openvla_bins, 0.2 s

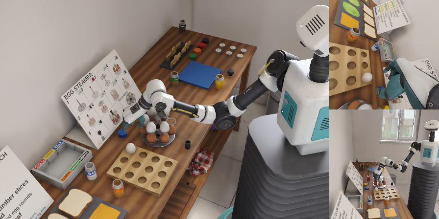R -137 82 1586, -8 60 79, -91 28 -30, 33, tips 15 14 124, 15 80 125, 7 43 74, -10 40 66, -21 39 60. Base. Camera 1268, -1 -74 -67

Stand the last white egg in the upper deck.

123 140 132 128 137 138 88 128 128 128 128 128 128 128 128 128 128 128 128 128 128 128 128 128 128
